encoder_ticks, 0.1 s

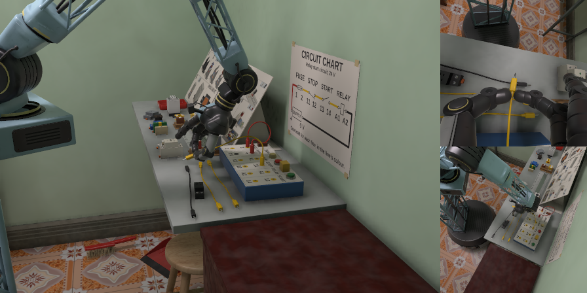R joints 43 45 26 111 -6 54 -88, 530 -140 69, -33 36 -87, 35 91 24, 3, tips 0 -16 159, 30 98 175, 0 10 161, -30 106 171. Torso joints 567. Camera -226 -1225 565, 58 74 -34, 79 -62 0
2541,2558,2339,3317,1981,2661,1048,3,0,-16,159,30,98,175,0,10,161,-30,106,171,567

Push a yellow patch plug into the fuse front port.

2517,2512,2349,3347,1929,2587,1024,0,0,-1,149,30,98,175,0,-12,145,-30,109,170,567
